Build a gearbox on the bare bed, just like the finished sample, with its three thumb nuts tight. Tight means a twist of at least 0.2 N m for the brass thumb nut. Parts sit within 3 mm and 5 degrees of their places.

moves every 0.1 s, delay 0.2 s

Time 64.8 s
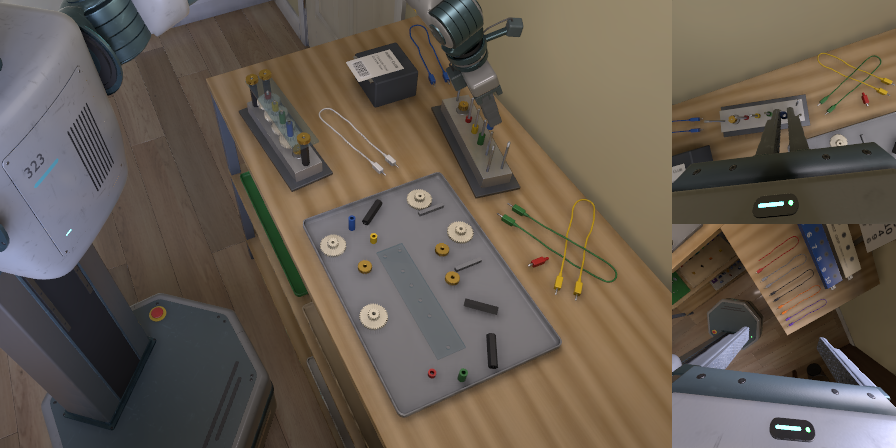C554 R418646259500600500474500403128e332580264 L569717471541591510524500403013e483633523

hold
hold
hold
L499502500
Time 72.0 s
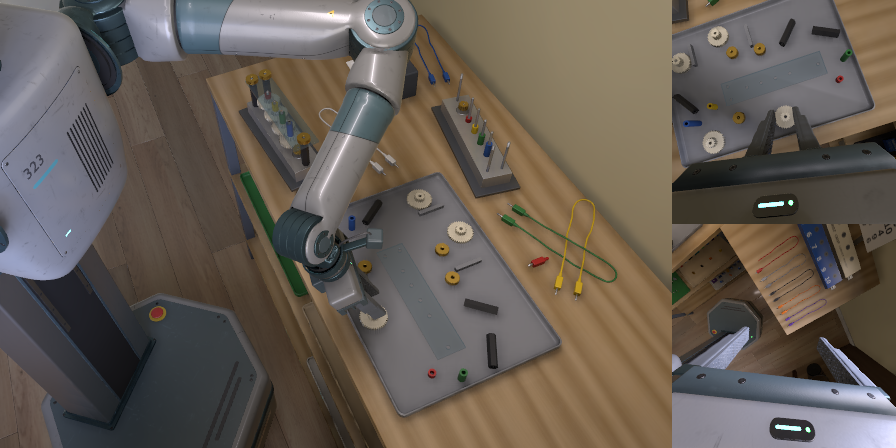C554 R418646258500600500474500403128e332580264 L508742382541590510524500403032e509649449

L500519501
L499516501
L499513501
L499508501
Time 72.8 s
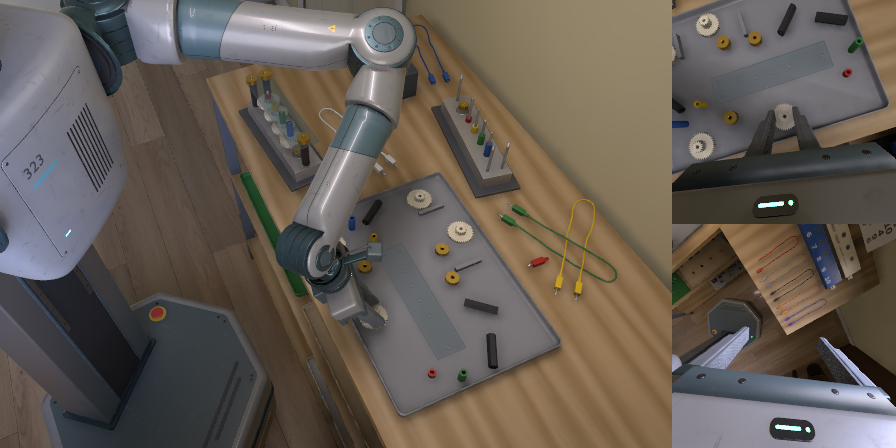C554 R418646258500600500474500403128e332580264 L508751382541590510524500403032e509656448

hold
hold
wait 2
L500488501e501488500
L500476502
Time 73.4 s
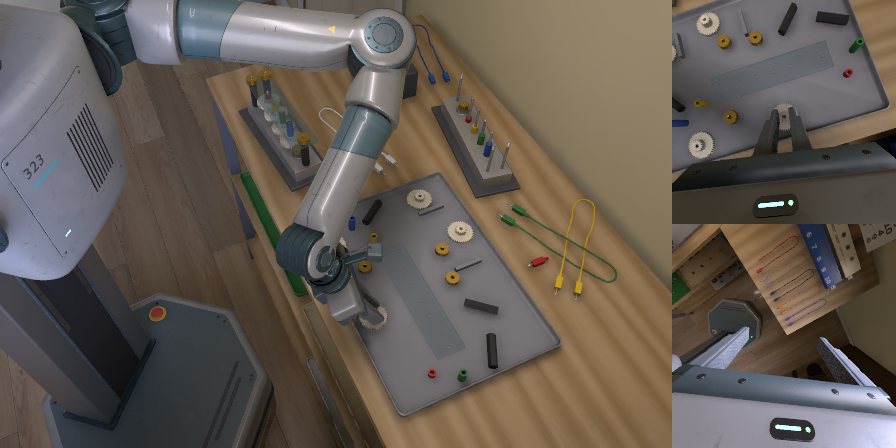C554 R418646258500600500474500403128e332580264 L508751382541591510525500403018e509656448

L501463505
L503459512
L509465525
L516474538e498477544
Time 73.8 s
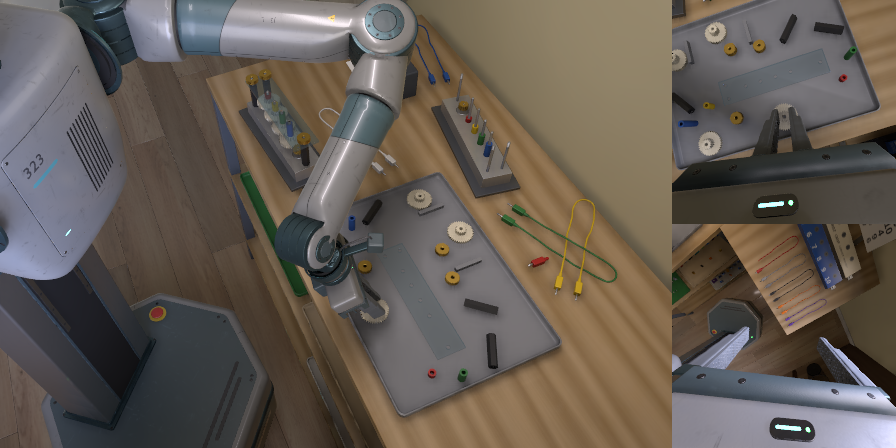C554 R418646258500600500474500403128e332579264 L509745382541590510525500403018e509651448

L522481552e494479556
Re502500500 L525484561e490481566
L527484566e486482572
L528484568e481486574
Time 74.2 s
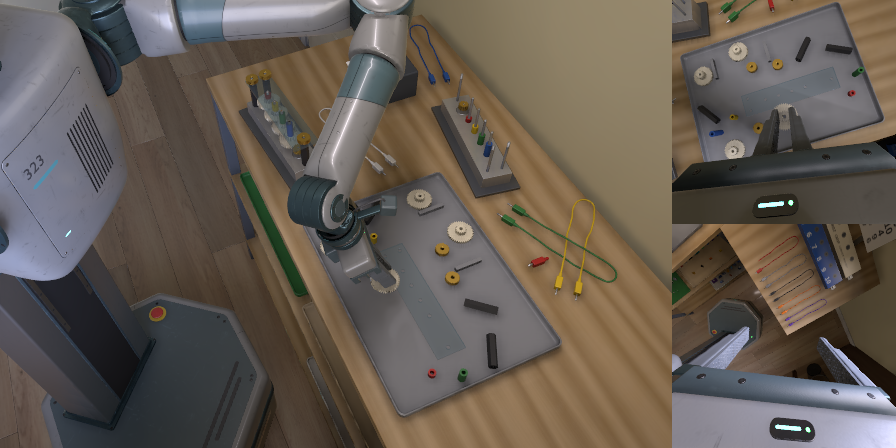C554 R418646258500600500474500403128e332580264 L515735395541590510525500403018e509643461

L527485568e477487572
L527486568e473489570
L528484568e470488565
L528485568e467491563
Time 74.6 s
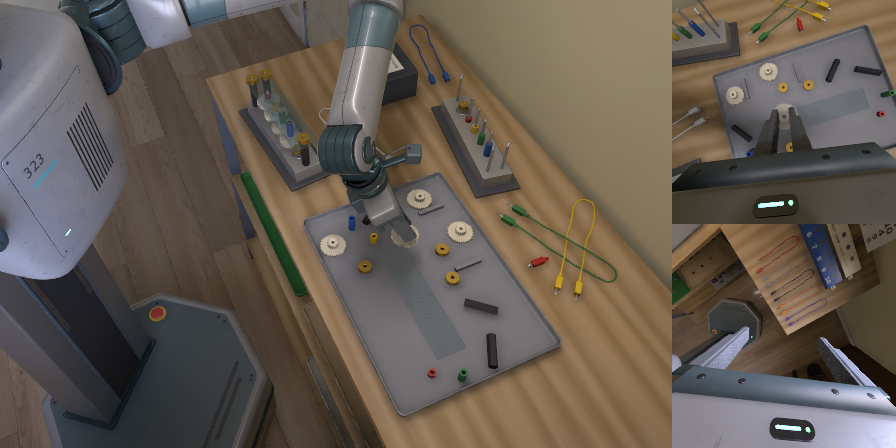C554 R418646258500600500474500403128e332580264 L525730416541591510525500403018e505638485

L528485568e465493559
L528485568e464495554
L528485568e463497551
L528485568e463497546
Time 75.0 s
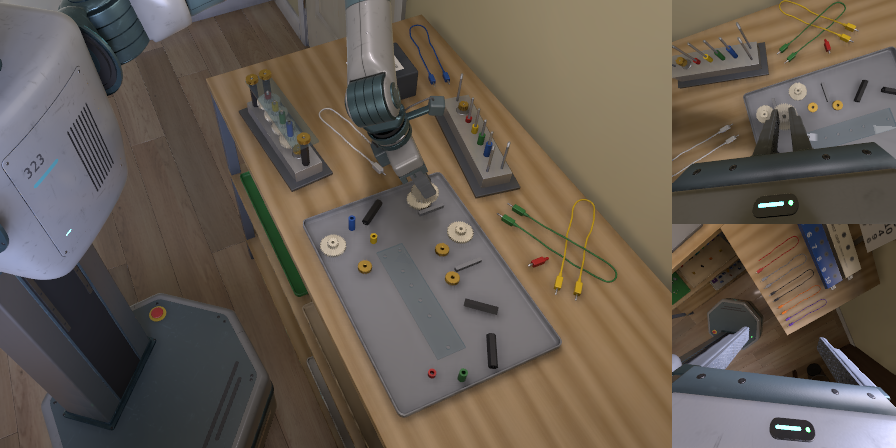C554 R418646258500600500474500403128e332580264 L535726437541591510525500403018e495635506

L528486568
L528486568
L528487569
L529488569e470503528
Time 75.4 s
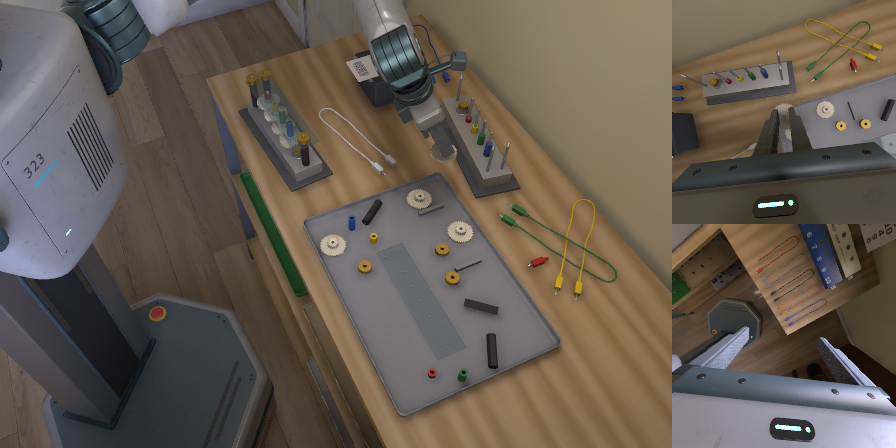C554 R418646258500600500474500403128e332580264 L545721459541591510525500403018e484634523

L528492569e474503523
L528494568e479504518
L526497563e483505514
L523502556e488506510
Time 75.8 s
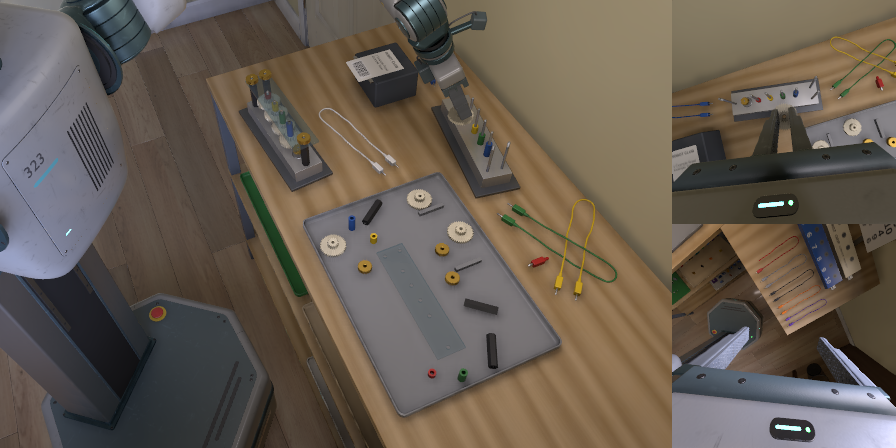C554 R418646259500600500474500403128e333580264 L555718478541591510525500403018e474635533

L516511541
L509518525
L504516513
hold
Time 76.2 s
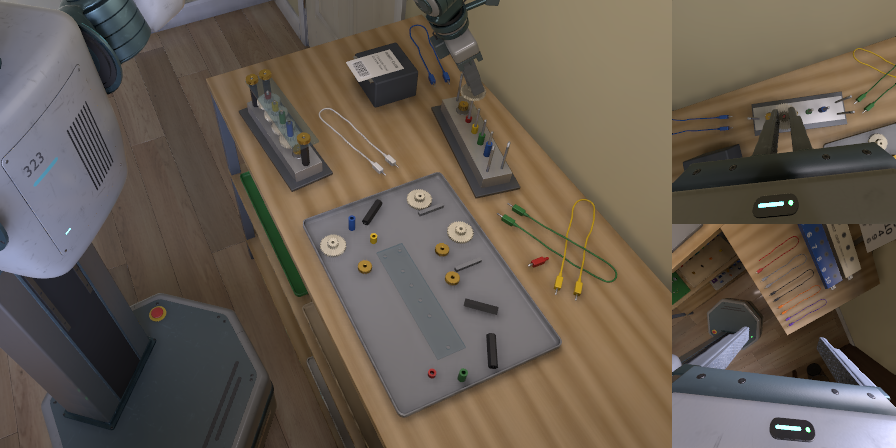C554 R418646259500600500474500403128e333579264 L564720497541591510525500403018e469637538

hold
hold
hold
hold
L499499499
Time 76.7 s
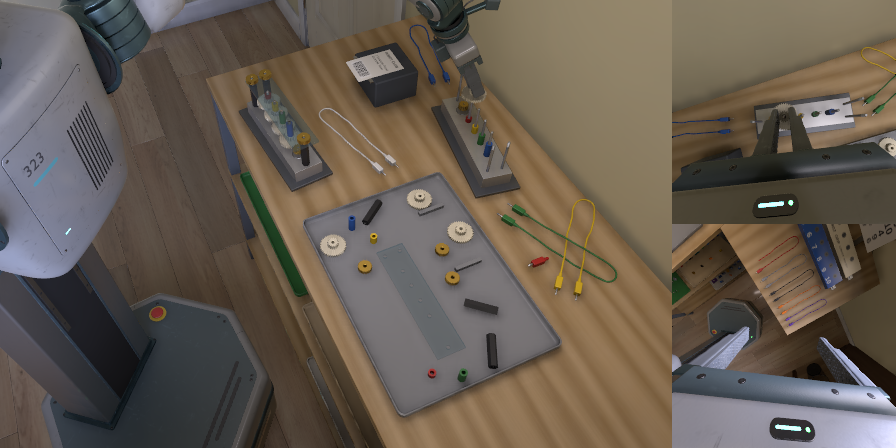C554 R418646259500600500474500403128e333579264 L565723499541591510525500403018e469639538

L499499498
hold
hold
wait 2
L499502500
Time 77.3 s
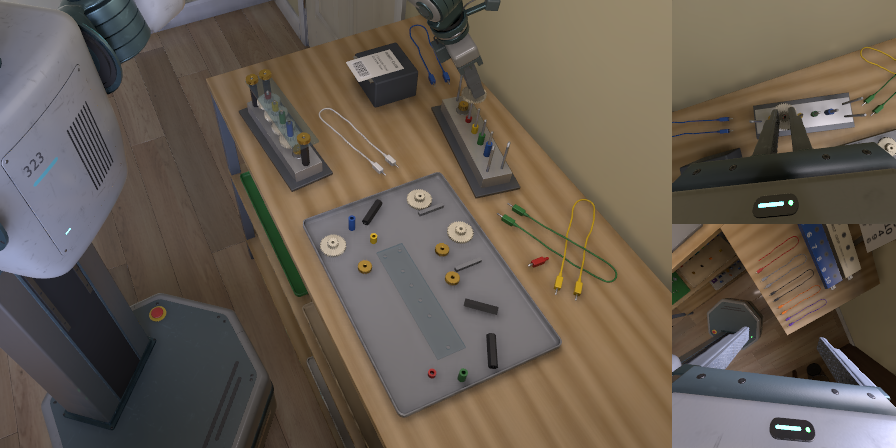C554 R418646259500600500474500403128e333579264 L565723499541591510525500403018e469639538

L499504500500501500500
L500506500
L500506500
L499506500
L499505500
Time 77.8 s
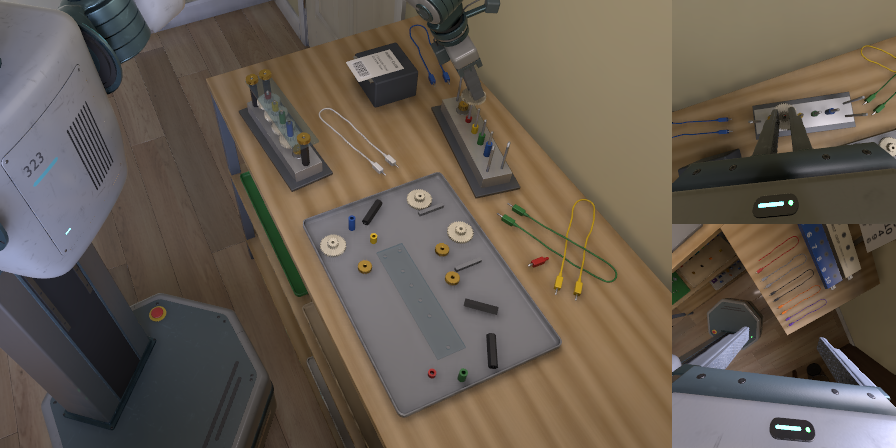C554 R418646259500600500474500403128e333579264 L565725499541591510524500403018e469639538

L499505500
hold
hold
hold
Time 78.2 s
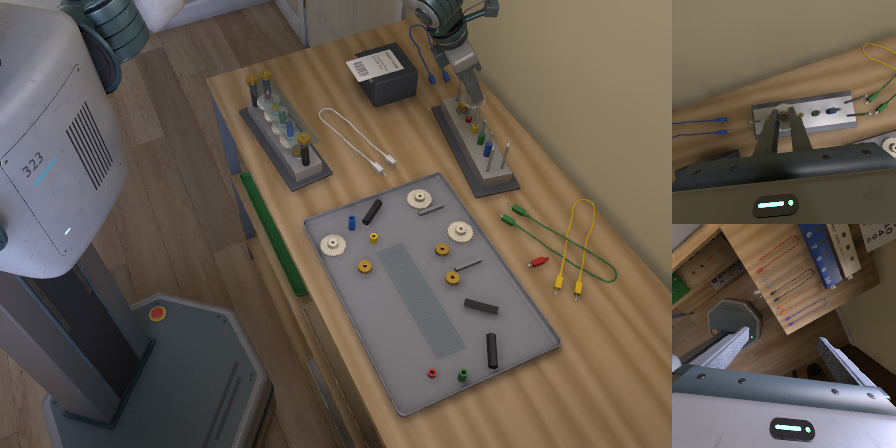C554 R417646259500600500474500403128e333579264 L565727499541591510524500403018e470640537

hold
L499506500
L499514500
L499524500
L500528500
L500523500
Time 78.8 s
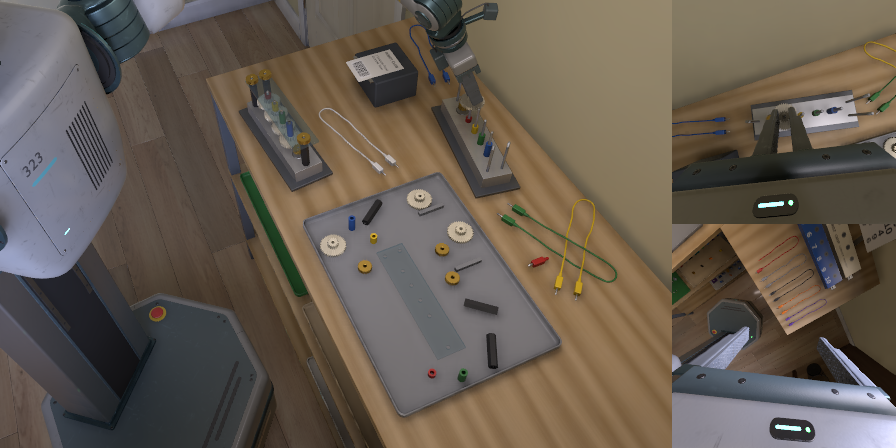C554 R417646258500600500474500403128e333579264 L565729499541591510524500403018e470640537

L500518500500500500500e506502495
L500513500
L499511500
hold
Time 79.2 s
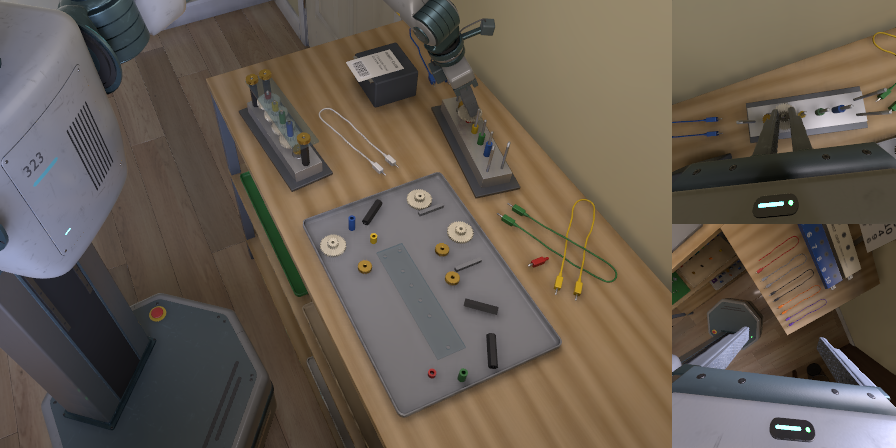C554 R418646259500600500474500403128e333579264 L565737499541591510524500403018e472643536

L499503500
hold
hold
L499500500500500500510
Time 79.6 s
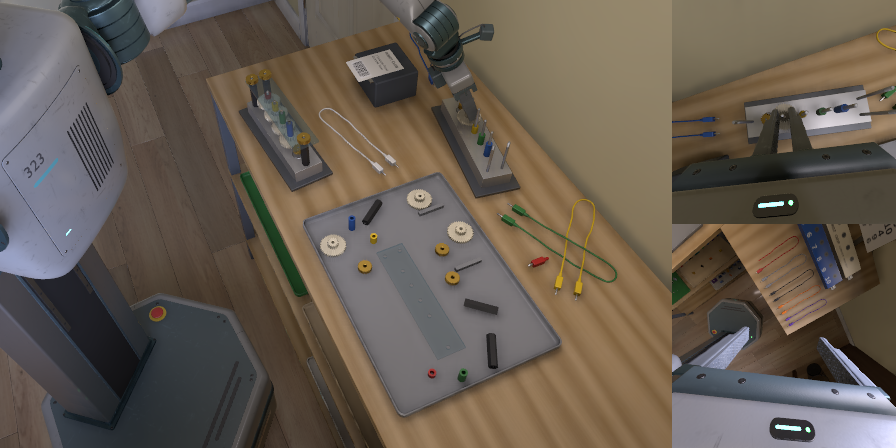C554 R418646259500600500474500403128e333580264 L565739499541591510524500403018e473643535

L500500500500500500507
hold
hold
L499499500
hold
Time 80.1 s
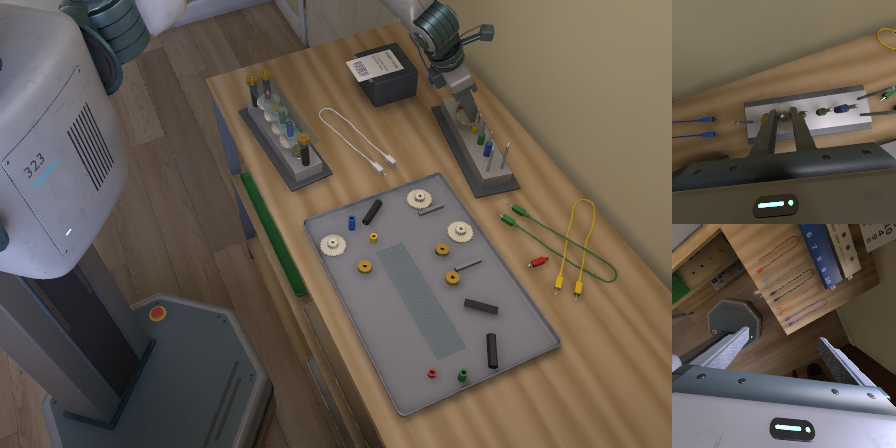C554 R418646259500600500474500403128e333580264 L565740499541591510524500403025e473643535

hold
L499488500
L499476500
L499460500
L498451499
L495451494
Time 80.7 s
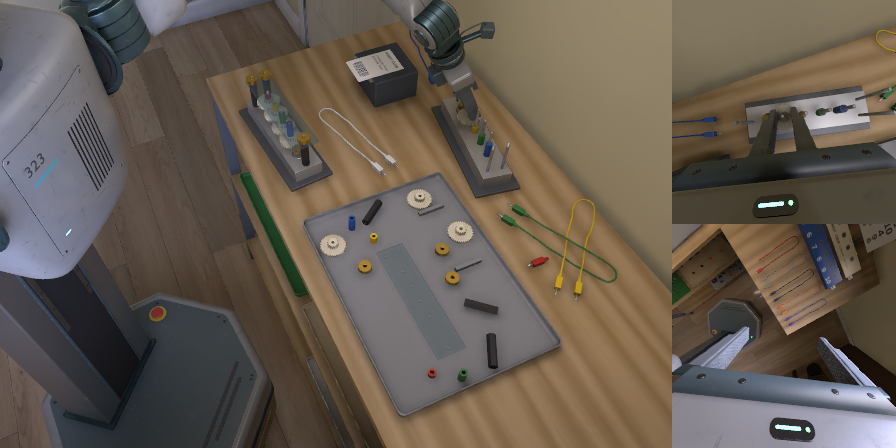C554 R418646259500600500474500403128e333580264 L565737499541591510524500403025e472642536

L491459486
L483475473e500489499
L476490458500500500507e508491493
L470504448
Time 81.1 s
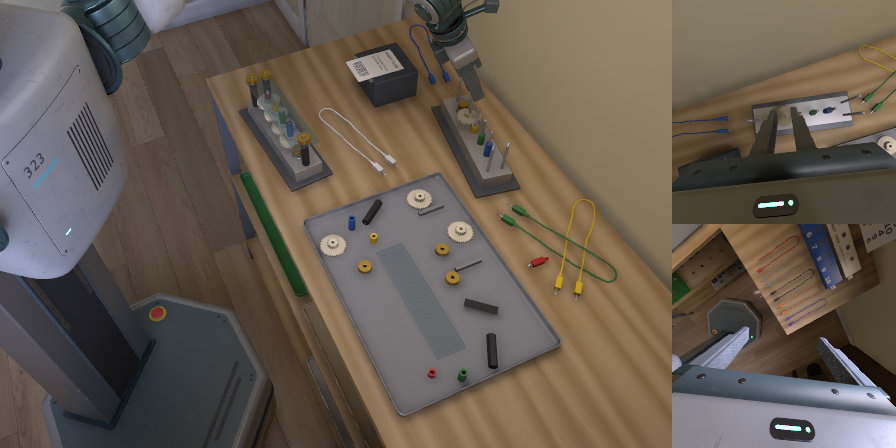C554 R418646259500600500474500403128e333580264 L564722497541591510524500403025e469639538

L468513444
L467521443
L467526443e526503478
L467529444
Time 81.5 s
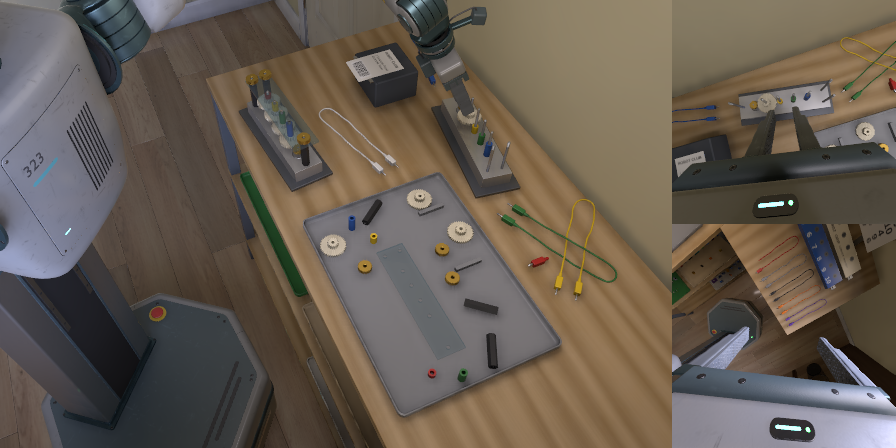C554 R418646259500600500474500403128e333579264 L555721483541590510524500403032e471637536

L467530445
L469529447
L471529450
L477527461e526511472
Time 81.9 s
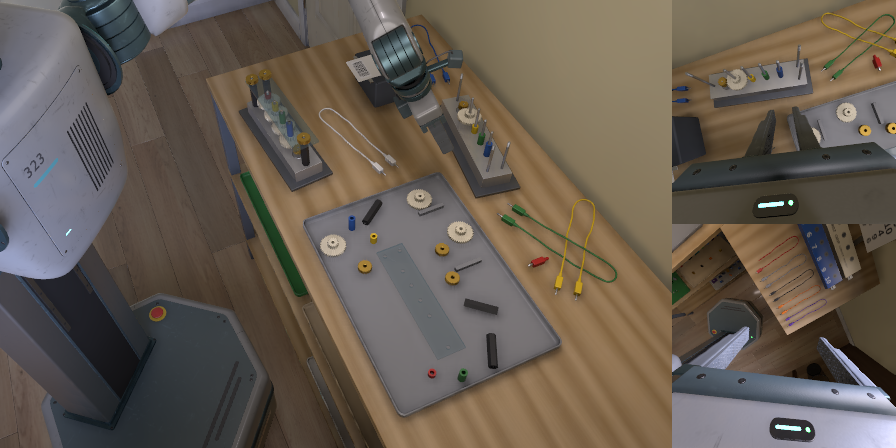C554 R418646258500600500474500403128e333580264 L544730465541590510524500403032e480639528

L483524473e519510479
L490516486
L495509494
hold
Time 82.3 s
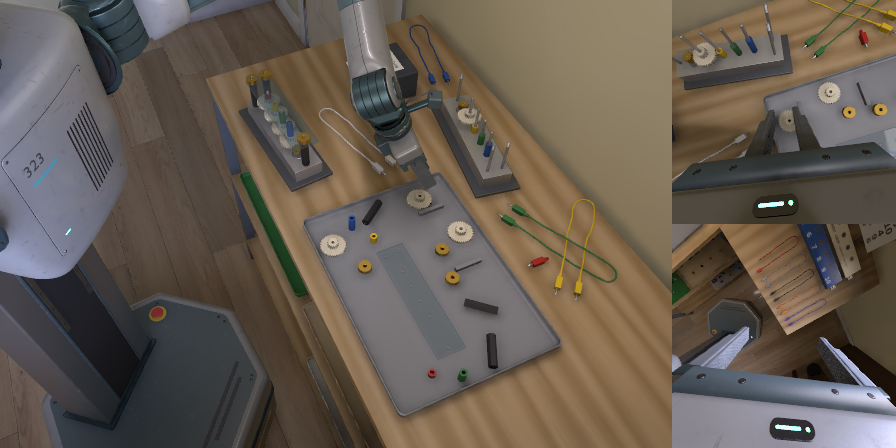C554 R418646258500600500474500403128e333579264 L536740451541590511524500403032e488642519

hold
hold
hold
hold
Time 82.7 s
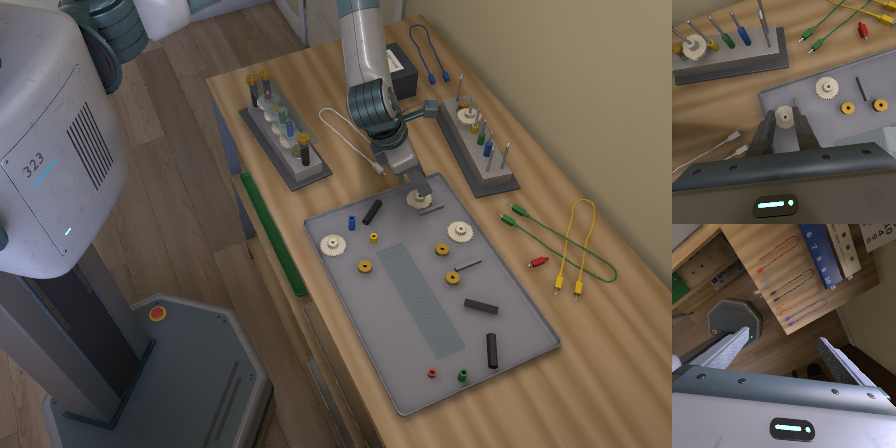C554 R418646258500600500474500403128e332579264 L535742450541591510524500403032e489644517

hold
L499499501
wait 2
L499507501
L499514501
L499519501
L500519500
L500516500
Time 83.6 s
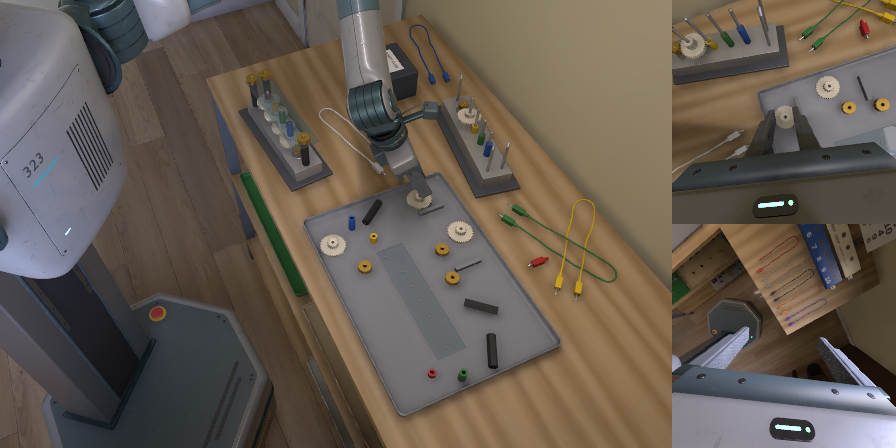C554 R418646258500600500474500403128e332579264 L534744450541591510524500403032e489645517

L499513500
L499508500
hold
hold
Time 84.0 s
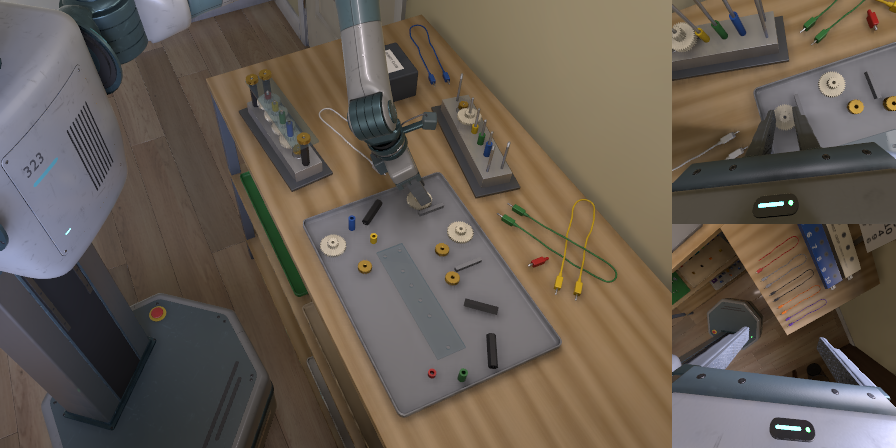C554 R418646258500600500474500403128e333579264 L535750450541591510524500403032e490648516

L499499501500500500468
hold
L499499501
hold
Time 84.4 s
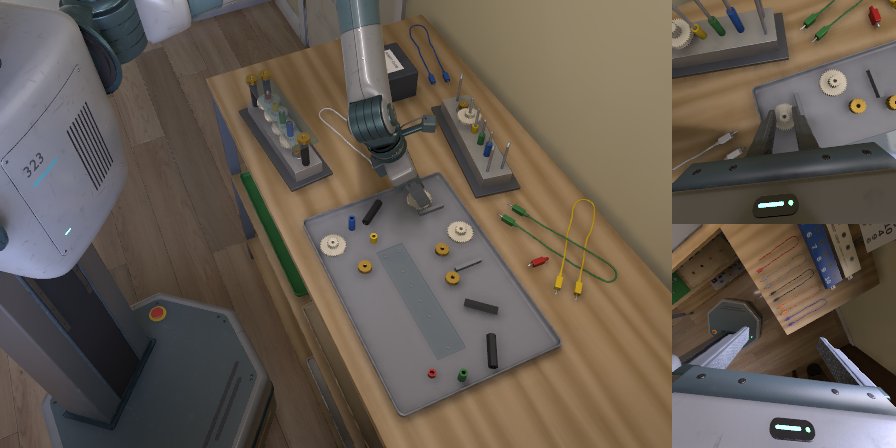C554 R418646258500600500474500403128e332579264 L535751450541591510524500403018e490649516

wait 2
L499488500
Re502500500 L500476500e498485503
L501463502e495479506
L502457505e492476509
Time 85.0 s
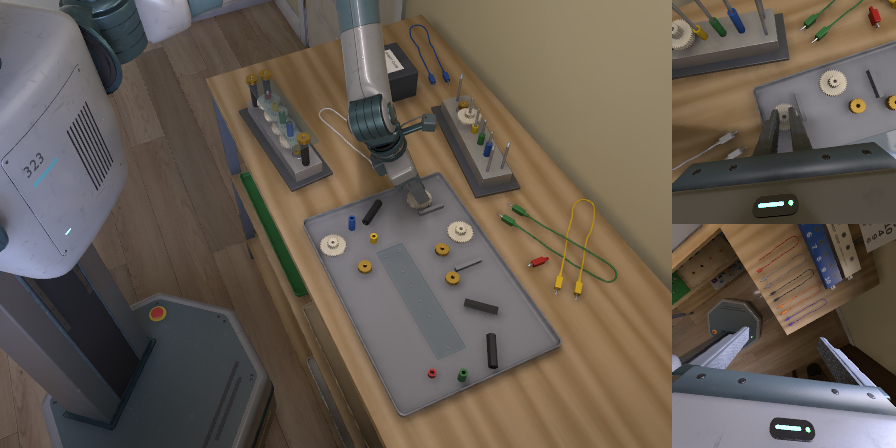C554 R418646258500600500474500403128e332579264 L535749450541591510524500403018e490649516

L510456516e486475516
L519458528
L527459538
L531459545
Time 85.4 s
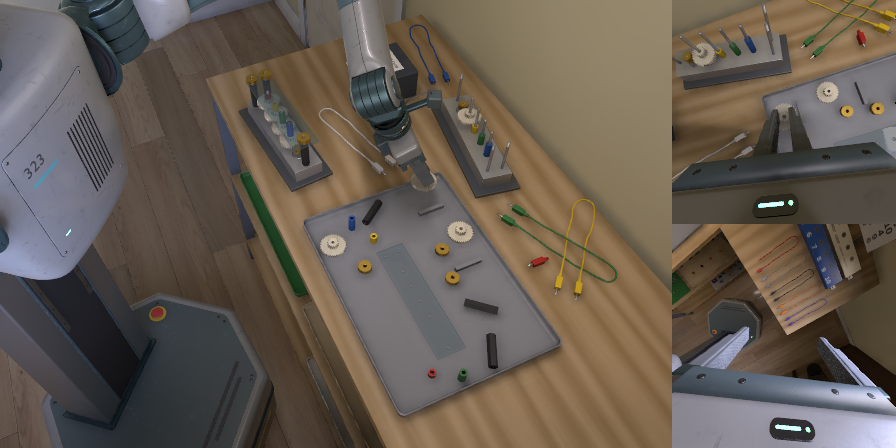C554 R418646258500600500474500403128e332580264 L537736452541591510524500403018e487642519

L534459549
L536462551e478488519
L539471554
L541482556
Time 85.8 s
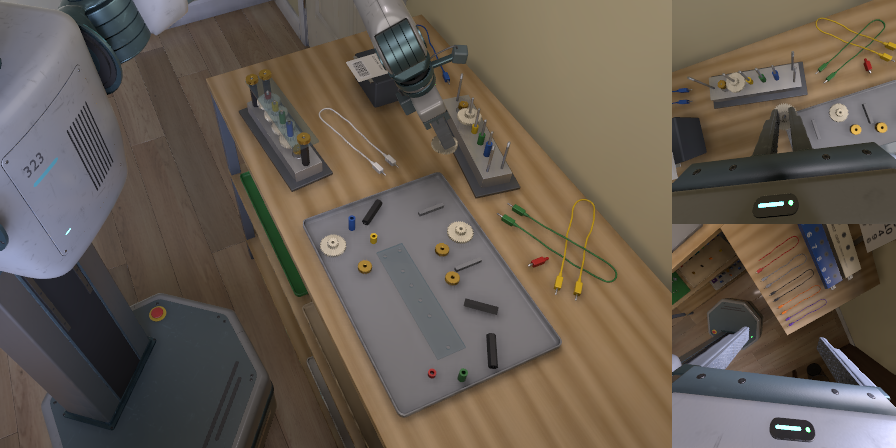C554 R418646259500600500474500403128e333579264 L547723466541591510524500403018e479636528

L540492556
L536500550
L525510537
L514518522e503505498
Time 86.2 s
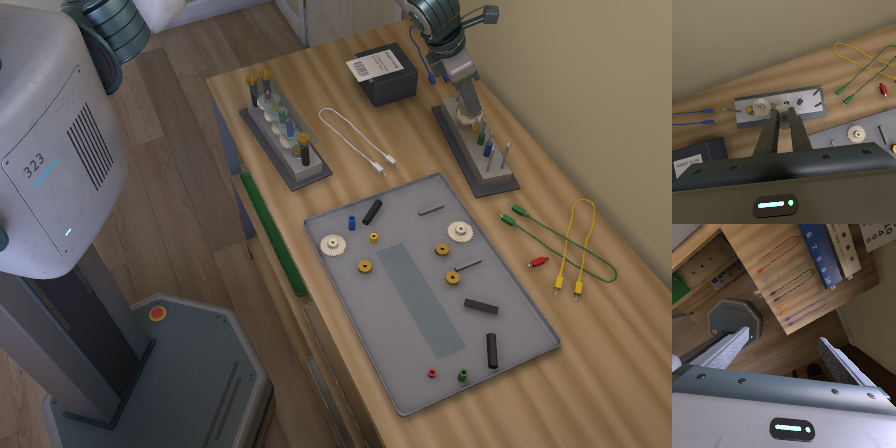C554 R418646258500600500474500403128e333579264 L561718483540591510524500403018e474635533

L505517509
hold
hold
hold
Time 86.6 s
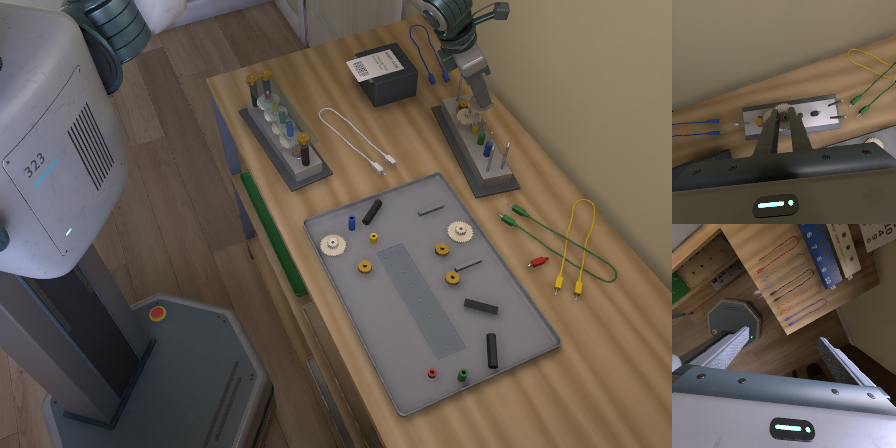C554 R418646259500600500474500403128e333580264 L567723490541591510524500403018e474637533

L499499500
hold
L499500500
L499503500
L499505500
L499506500500499500500
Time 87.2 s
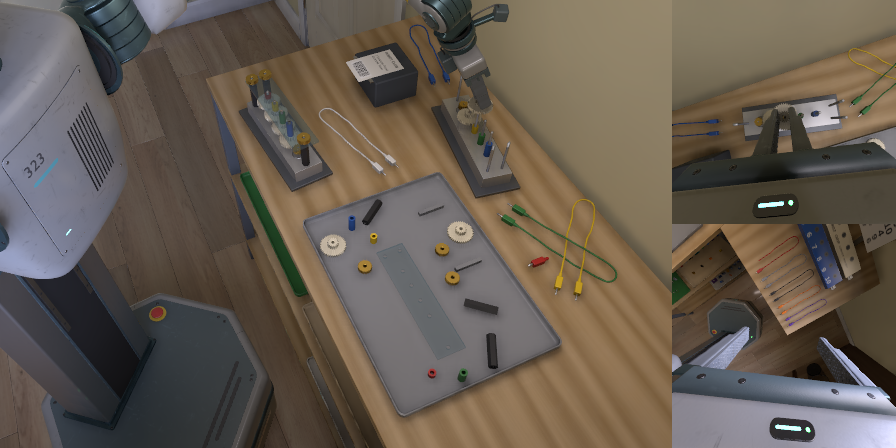C554 R418646259500600500474500403128e333579264 L567723490541591510524500403018e475637533

L499506500
L499506500
L499505500
hold
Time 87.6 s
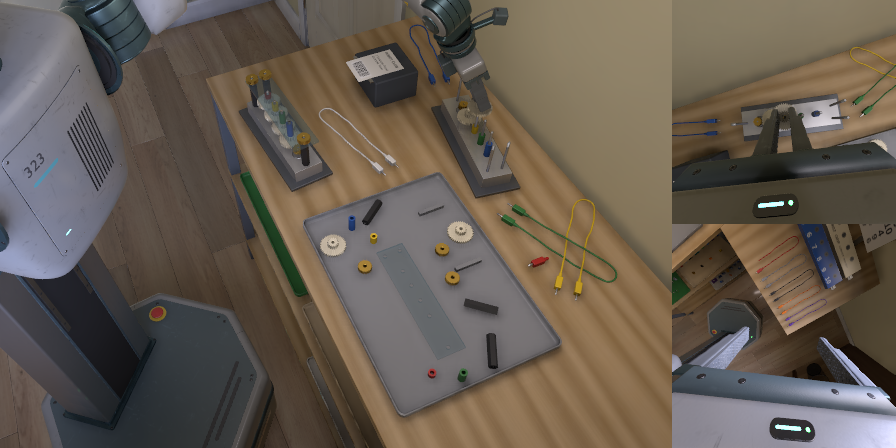C554 R418646259500600500474500403128e333579264 L567725490541591510524500403018e475638533

hold
hold
hold
L500508500
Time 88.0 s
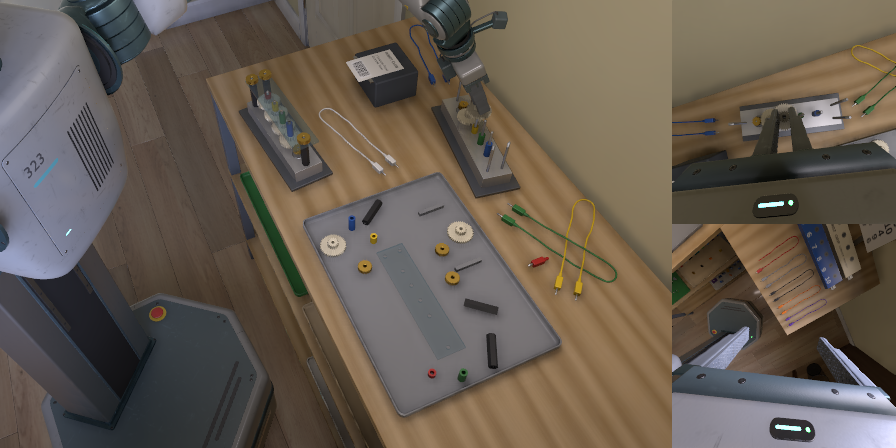C554 R418646259500600500474500403128e333579264 L567727490540591510525500403018e475638532

L500518500
L500525500
L500524501
L500520501
L500515501
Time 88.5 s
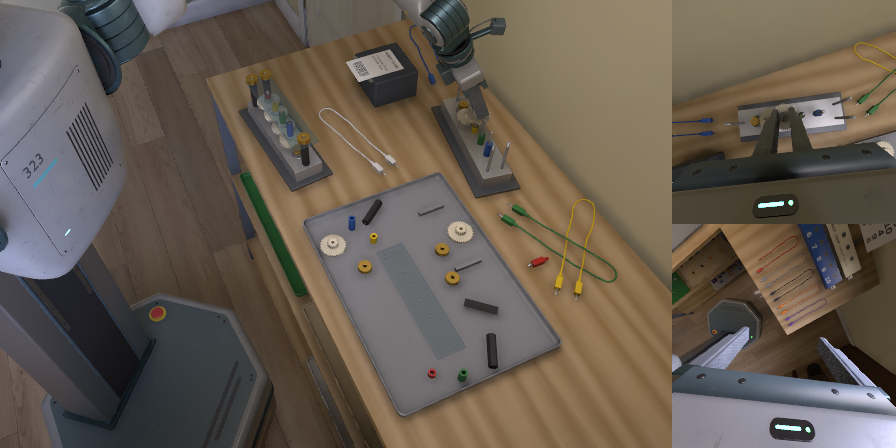C554 R417646258500600500474500403128e333579264 L567731490541591511525500403018e476640532

L499509501
hold
hold
hold
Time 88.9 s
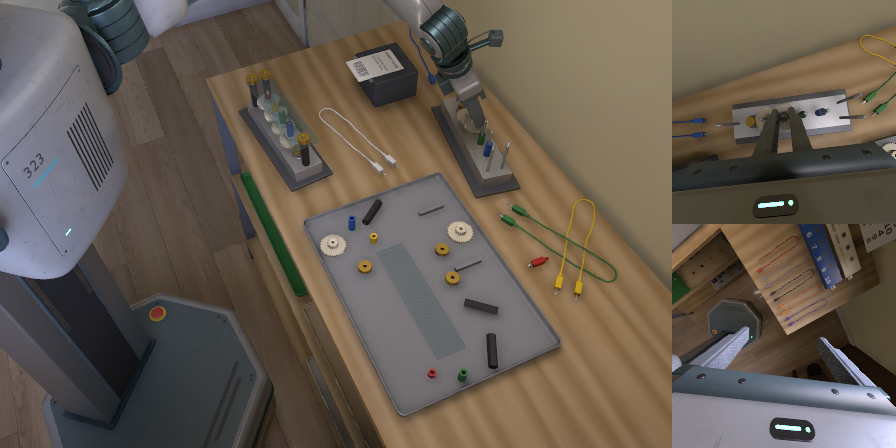C554 R418646258500600500474500403128e333579264 L567737490541591510525500403018e477642531

hold
L500500501500500500510
L500500500500500500507
hold
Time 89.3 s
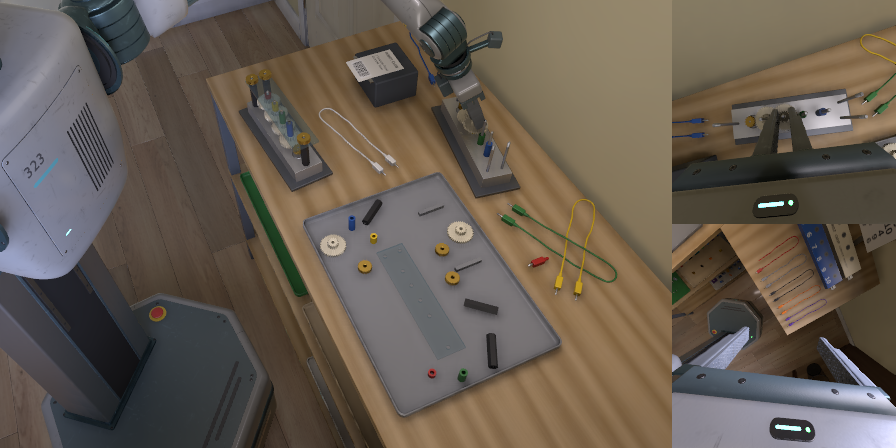C554 R418646258500600500474500403128e333579264 L567737490541591510525500403018e477643531

hold
hold
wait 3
L498499500
hold
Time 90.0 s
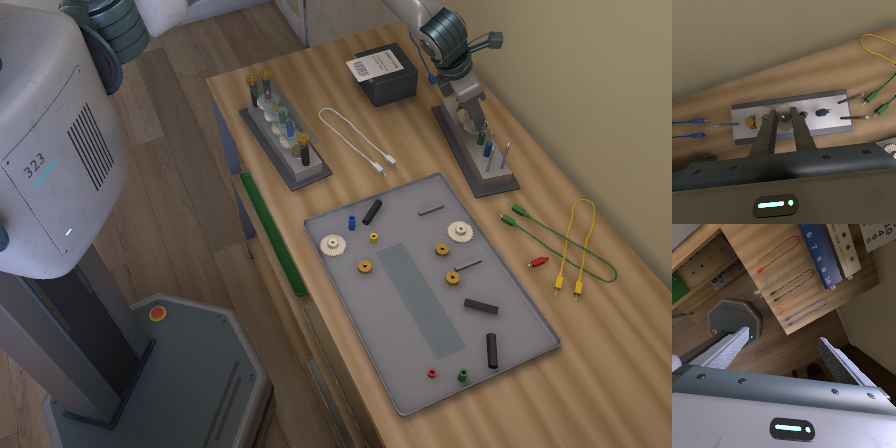C554 R418646259500600500474500403128e333580264 L567738490541591510525500403025e477643531

hold
L499499500
hold
hold
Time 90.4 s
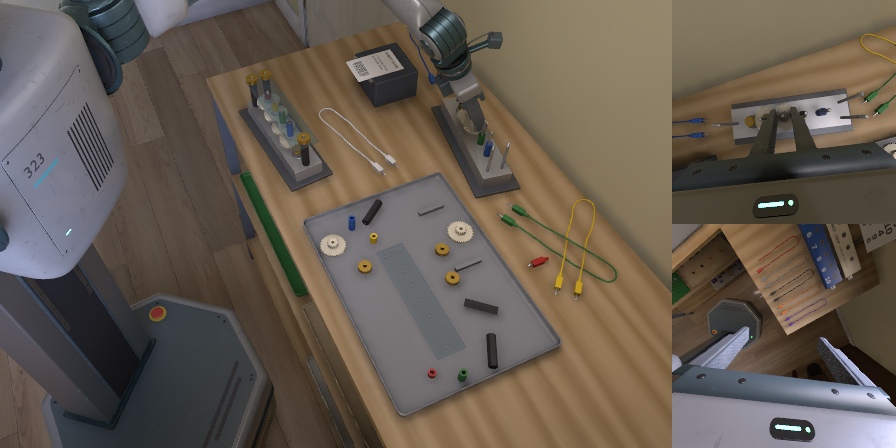C554 R418646259500600500474500403128e333580264 L567738490541591510525500403025e477643531

L499488500
L499475500e497490502
L499459500e493484505
L499452498e493480504
L497456487
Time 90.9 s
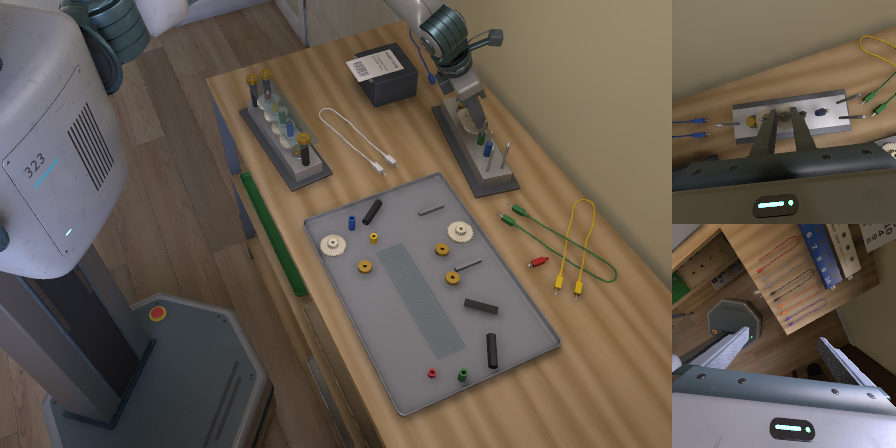C554 R418646259500600500474500403128e333580264 L567735490541591510525500403025e477642531

L494467474500500500507
L491481456
L489491442
L487500433e530494470
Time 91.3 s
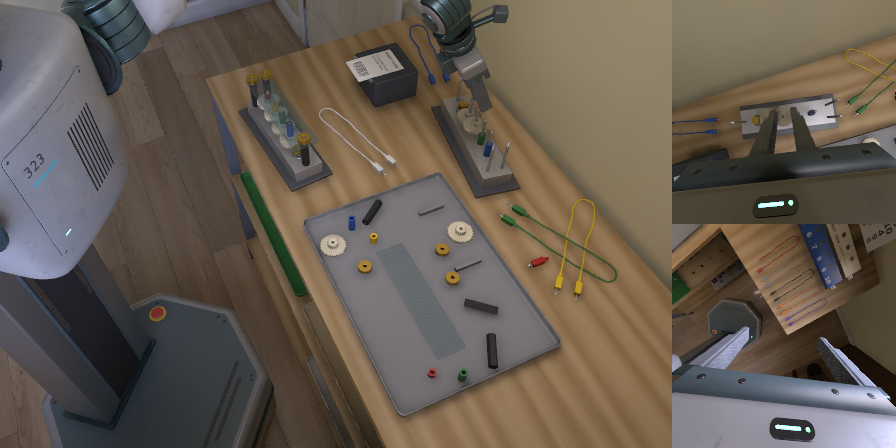C554 R417646259500600500474500403128e333580264 L566721487541591510525500403026e475636532

L487506430e533495465
L487515430e534498462
L487523432e535504458
L487530435e535509455
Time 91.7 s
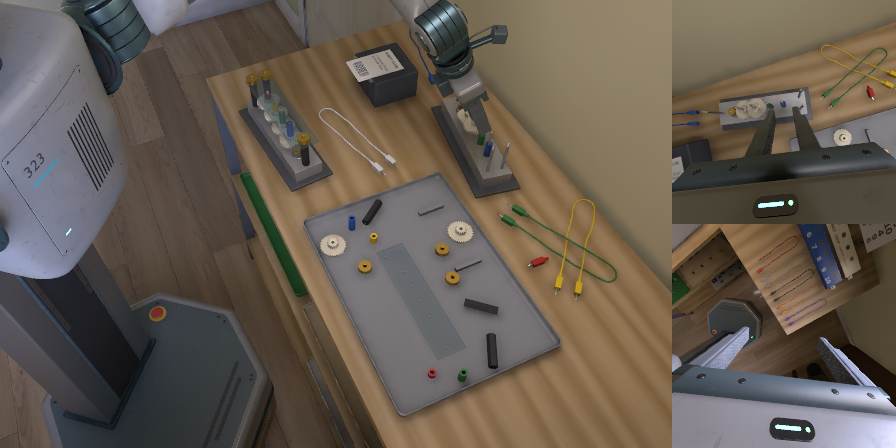C554 R418646259500600500474500403128e333579264 L563720470541591510525500403032e483634524

L487533437
L487535439
L488534443
L491532456
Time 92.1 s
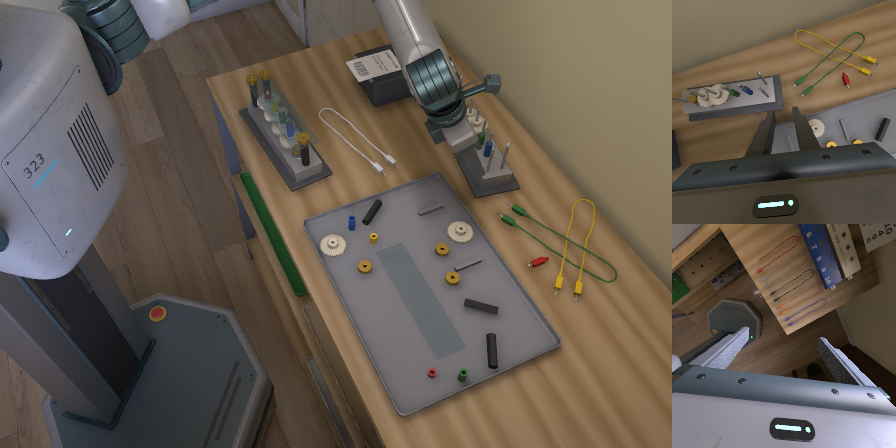C554 R418646258500600500474500403128e333579264 L557729446541591511525500403032e494636509

L494527470e515517472
L496518484e509511482
Le504505492
hold
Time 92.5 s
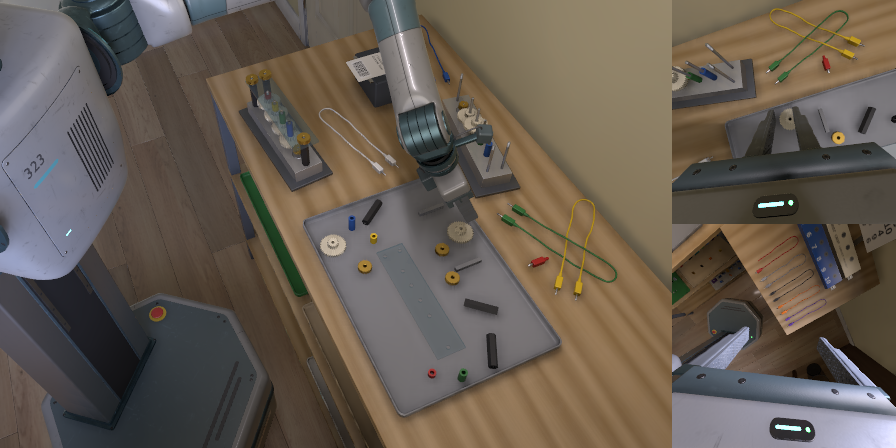C554 R418646258500600500474500403128e332579264 L554740430541591511525500403032e501642496

hold
L499500501
hold
hold
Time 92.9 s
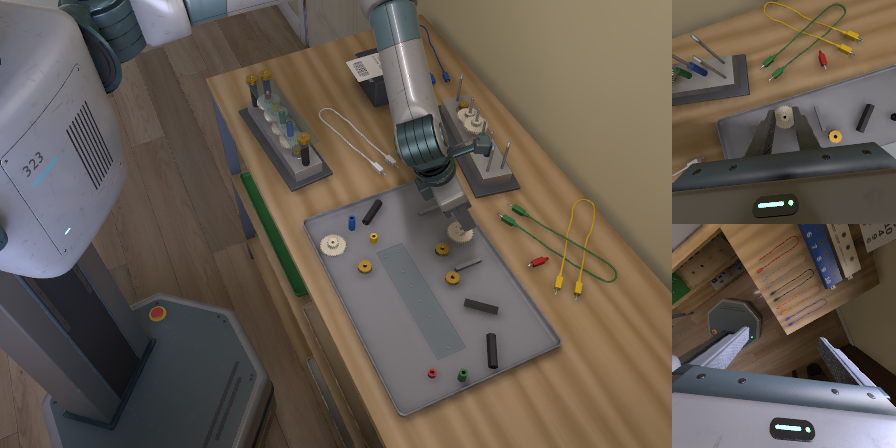C554 R418646258500600500474500403128e332579264 L553742428541591510525500403032e502643494

hold
L499499502
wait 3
L500507501
L500514501
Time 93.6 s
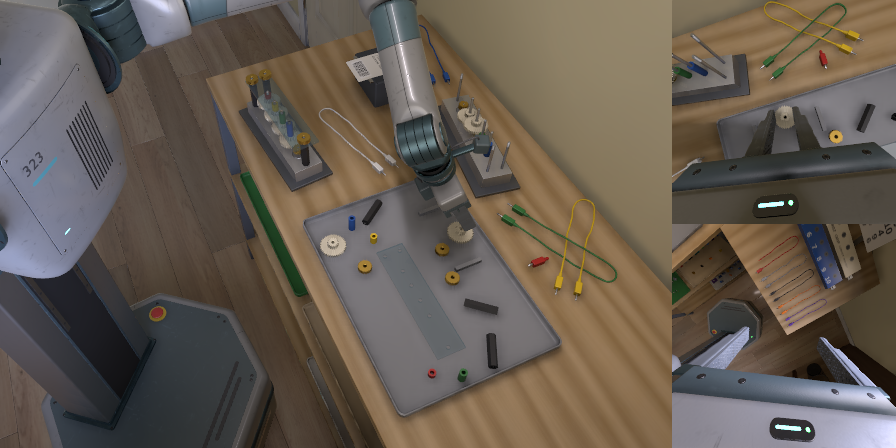C554 R418646258500600500474500403128e332579264 L553742429541591510525500403032e502644494

L499519501
L499519500
L499516500
L499513500e502505496
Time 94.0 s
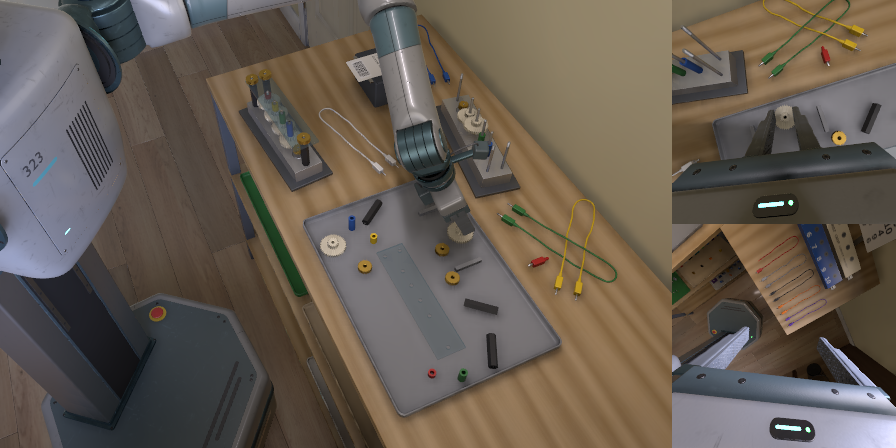C554 R418646258500600500474500403128e332579264 L553746429541591510525500403032e502646494

L500508501
hold
L499500500
L499499500500501500468
